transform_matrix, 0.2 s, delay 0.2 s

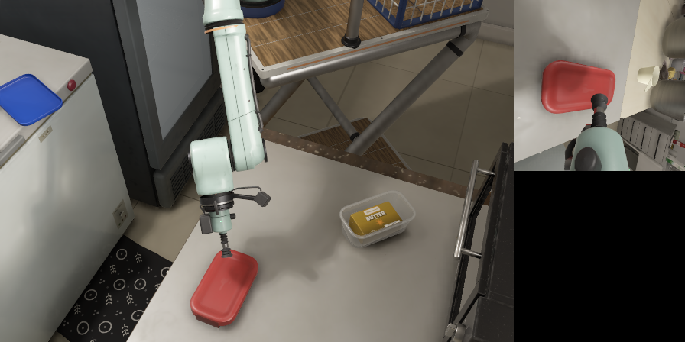R 614 650 86, 11 68 -72, 21 70 69, 40. Camera 780 1215 1021, -25 -61 -76, -92 38 0
matrix: -0.971 0.209 0.113 0.614 0.229 0.697 0.679 0.650 0.063 0.686 -0.725 0.086; gripper: 0.040

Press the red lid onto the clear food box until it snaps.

matrix: -0.969 0.221 0.111 0.614 0.246 0.814 0.526 0.648 0.026 0.537 -0.843 0.065
